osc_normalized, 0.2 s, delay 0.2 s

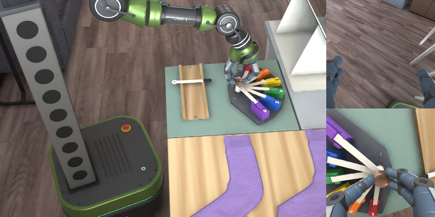R 478 -353 848, -6 5 -100, -83 55 7, 17, tips 0 -18 144, 12 17 146, -12 17 146. L 311 420 991, 69 13 -71, 18 -98 0, 126, tips 0 75 145, 12 -74 147, -12 -74 147. Base. Camera -58 -1256 1780, 20 67 -71, 93 -35 -7

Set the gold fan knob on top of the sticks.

[-0.002, -0.001, 0.018, 0.000, 0.000, 0.000, 0.96, 0.000, 0.000, 0.000, 0.000, 0.000, 0.000, 0.000, 0.000, 0.000, -0.002, 0.001, 0.000, 0.000, 0.000, 0.000, -1.00, 0.000, 0.000, 0.000, 0.000, 0.000, 0.000, 0.000, 0.000, 0.000, 0.000, 0.000, 0.000]
